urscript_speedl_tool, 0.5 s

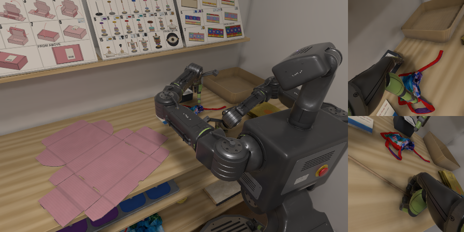R 240 717 854, -1 100 0, 1 0 100, 10, tips 18 29 106, 17 65 108, 6 43 74, -10 40 67, -21 39 60. L 150 602 1062, 14 99 -3, -2 -3 -100, 96, tips 15 10 124, 22 -117 119, 4 -123 122, -16 -134 108, -36 -120 89. Base. Camera 1466, 1 57 82, 100 -2 0

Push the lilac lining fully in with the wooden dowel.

speedl(in_tool([0.001, 0.001, 0.006, 0.00, 0.00, 0.00]), a=5) # right
rq_move(249) # right
set_thumb([0.000, 0.010, 0.000]) # right
set_index([0.003, -0.011, -0.001]) # right
set_middle([0.000, 0.000, 0.000]) # right
set_ring([0.000, 0.000, 0.000]) # right
set_little([0.000, 0.000, 0.000]) # right
speedl(in_tool([0.000, 0.000, 0.000, 0.00, 0.00, 0.00]), a=5) # left
rq_move(1) # left
set_thumb([0.000, 0.000, 0.000]) # left
set_index([0.000, 0.000, 0.000]) # left
set_middle([0.000, 0.000, 0.000]) # left
set_ring([0.000, 0.000, 0.000]) # left
set_little([0.000, 0.000, 0.000]) # left
set_base([0.000, 0.000, 0.000])
